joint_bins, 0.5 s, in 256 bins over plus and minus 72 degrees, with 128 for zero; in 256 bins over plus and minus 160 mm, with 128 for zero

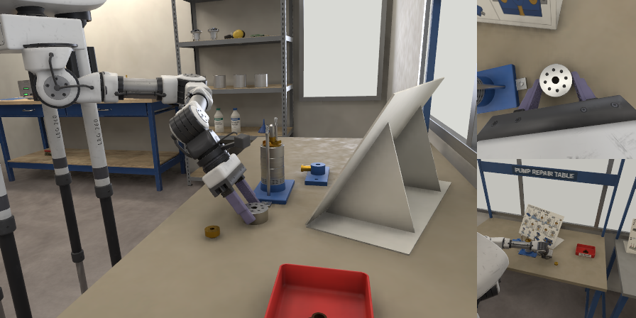R joints -63 86 99 115 -47 -75 100, 799 87 19, 54 20 -82, 36 -93 1, 57. Torso joints 651. Base. Camera 1200 -474 322, -59 76 -26, 80 60 -5

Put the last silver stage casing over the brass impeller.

127 138 116 131 113 123 132 111 127 128 128 128
